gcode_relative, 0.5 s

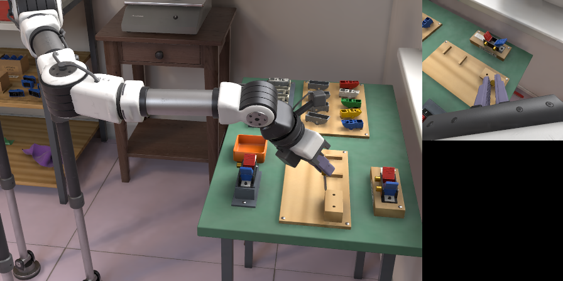R 958 -58 121, 45 48 -75, 84 -51 17, 10. Base. Camera 1205 -1057 760, -38 78 -50, 90 43 -2

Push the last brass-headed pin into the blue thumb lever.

G91 G1 X-40.6 Y-0.5 Z7.0 A-11.2 B-10.4 C13.9 S0.5
